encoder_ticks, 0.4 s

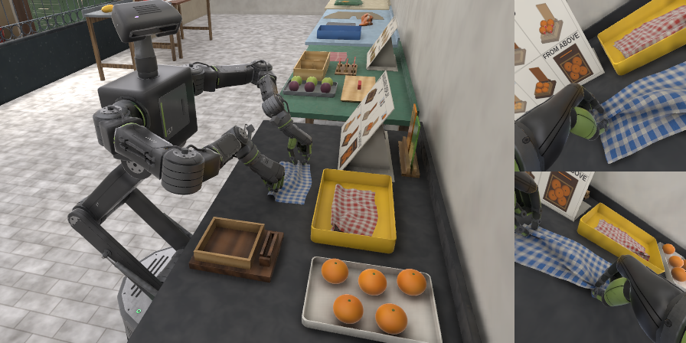R joints 88 29 -102 121 -138 73 -79, 435 -6 28, 0 17 -98, 100 9 1, 0, tips 16 38 124, 16 53 125, 6 45 63, -11 43 56, -22 41 51. L joints 80 59 -93 124 44 -69 88, 468 197 24, 2 -17 -99, -98 -18 1, 4, tips 16 -33 123, 16 -60 124, 6 -43 73, -10 -40 65, -21 -39 59. Torso joints 327. Base. Camera 753 -1001 711, -30 81 -51, 94 34 -2
3049,2373,889,3423,481,2879,1148,0,16,38,124,16,53,125,6,45,63,-11,43,56,-22,41,51,2959,2717,993,3453,2545,1265,3050,4,16,-33,123,16,-60,124,6,-43,73,-10,-40,65,-21,-39,59,327,0,0,2048

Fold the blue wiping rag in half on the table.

3049,2373,889,3423,481,2879,1148,0,15,46,122,17,46,123,6,45,63,-10,43,56,-22,41,51,2948,2717,990,3452,2531,1270,3056,12,15,-28,125,15,-66,126,6,-43,75,-10,-40,66,-21,-39,60,327,0,0,2048
